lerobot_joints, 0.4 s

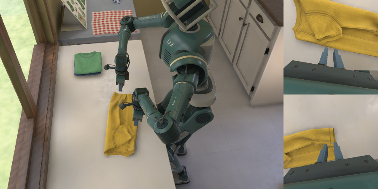R joints 73 19 -94 105 -112 86 90, 380 -13 837, 7 -1 -100, -4 -100 1, 20. L joints 78 72 -107 142 57 -73 73, 287 245 845, 13 -1 -99, -3 -100 1, 18. Torso joints 387. Base. Camera 255 1209 2053, 0 -69 -72, -100 0 0
{"right_j1.pos": 72.9, "right_j2.pos": 18.6, "right_j3.pos": -93.5, "right_j4.pos": 105.5, "right_j5.pos": -112.0, "right_j6.pos": 86.3, "right_j7.pos": 90.5, "right_grip.pos": 18, "left_j1.pos": 78.2, "left_j2.pos": 72.4, "left_j3.pos": -107.3, "left_j4.pos": 141.7, "left_j5.pos": 57.3, "left_j6.pos": -72.8, "left_j7.pos": 73.2, "left_grip.pos": 16, "t1.pos": 387.4, "forward.pos": 0.0, "left.pos": 0.0, "turn_left.pos": 0.0}

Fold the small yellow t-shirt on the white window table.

{"right_j1.pos": 72.8, "right_j2.pos": 17.1, "right_j3.pos": -91.8, "right_j4.pos": 98.0, "right_j5.pos": -106.5, "right_j6.pos": 86.3, "right_j7.pos": 83.7, "right_grip.pos": 23, "left_j1.pos": 76.2, "left_j2.pos": 59.9, "left_j3.pos": -105.6, "left_j4.pos": 142.2, "left_j5.pos": 54.7, "left_j6.pos": -77.9, "left_j7.pos": 85.6, "left_grip.pos": 20, "t1.pos": 387.9, "forward.pos": -0.1, "left.pos": 0.0, "turn_left.pos": 0.0}
